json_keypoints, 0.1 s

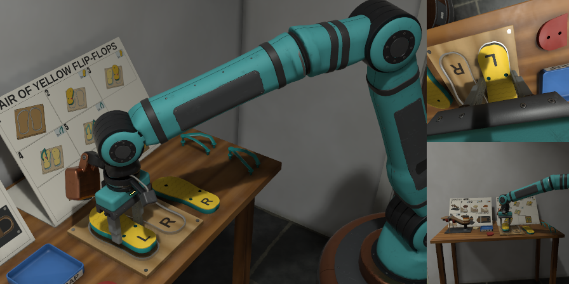R 614 535 50, 0 0 -100, 15 99 0, 54. Camera 108 1208 827, 35 -75 -56, -90 -43 1
{"arm": {"points": [613.5, 534.6, 170.2, 608.3, 498.1, 50.1, 619.6, 571.7, 50.3]}}

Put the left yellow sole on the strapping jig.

{"arm": {"points": [614.0, 534.2, 159.6, 608.6, 504.1, 39.7, 618.3, 563.8, 39.6]}}
